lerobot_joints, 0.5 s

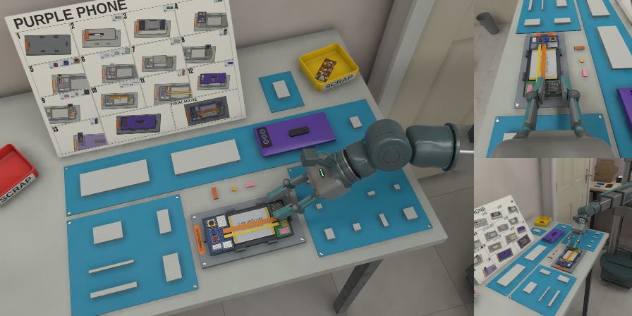R joints 18 89 103 99 25 -38 150, 865 -209 32, 82 0 -57, 0 -100 0, 29. Torso joints 531. Base. Camera 1011 147 813, -10 -52 -85, -97 24 -4
{"j1.pos": 18.4, "j2.pos": 89.4, "j3.pos": 103.4, "j4.pos": 99.1, "j5.pos": 24.6, "j6.pos": -38.3, "j7.pos": 149.7, "grip.pos": 30, "t1.pos": 531.3, "forward.pos": 0.0, "left.pos": 0.0, "turn_left.pos": 0.0}

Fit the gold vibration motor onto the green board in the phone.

{"j1.pos": 20.0, "j2.pos": 90.4, "j3.pos": 112.6, "j4.pos": 108.4, "j5.pos": 30.1, "j6.pos": -41.9, "j7.pos": 142.5, "grip.pos": 30, "t1.pos": 531.3, "forward.pos": 0.0, "left.pos": 0.1, "turn_left.pos": 0.0}
